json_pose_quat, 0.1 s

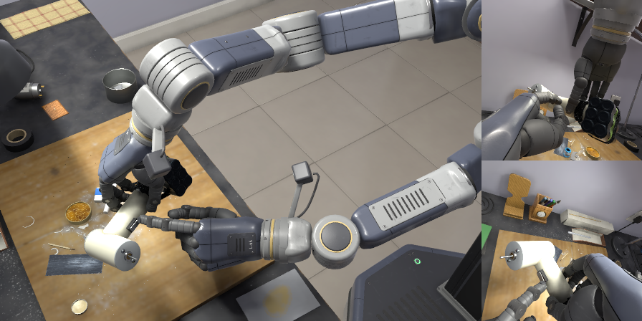R 647 -297 194, -18 11 -98, 83 -52 -21, 27, tips 26 37 121, 21 85 126, 2 74 124, -14 66 123, -28 86 110. L 607 -264 160, 27 -86 -42, -91 -9 -40, 0, tips 33 -78 94, 29 -114 119, 5 -41 64, -9 -38 59, -22 -37 55. Camera 776 155 802, -36 -55 -75, -84 55 1
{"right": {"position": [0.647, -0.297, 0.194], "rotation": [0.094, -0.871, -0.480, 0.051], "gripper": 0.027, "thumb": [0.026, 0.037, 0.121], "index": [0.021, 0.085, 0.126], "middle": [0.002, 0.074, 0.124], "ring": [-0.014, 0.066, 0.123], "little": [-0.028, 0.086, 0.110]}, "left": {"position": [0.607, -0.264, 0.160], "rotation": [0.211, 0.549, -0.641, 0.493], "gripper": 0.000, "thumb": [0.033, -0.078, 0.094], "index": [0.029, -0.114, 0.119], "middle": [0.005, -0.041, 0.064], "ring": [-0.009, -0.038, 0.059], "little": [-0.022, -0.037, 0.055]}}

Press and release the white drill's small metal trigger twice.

{"right": {"position": [0.646, -0.290, 0.197], "rotation": [0.096, -0.865, -0.491, 0.048], "gripper": 0.013, "thumb": [0.019, 0.063, 0.108], "index": [0.023, 0.061, 0.123], "middle": [0.004, 0.059, 0.119], "ring": [-0.013, 0.058, 0.120], "little": [-0.027, 0.086, 0.109]}, "left": {"position": [0.605, -0.271, 0.157], "rotation": [0.219, 0.545, -0.651, 0.481], "index": [0.029, -0.107, 0.122], "ring": [-0.010, -0.038, 0.058], "little": [-0.021, -0.037, 0.055]}}
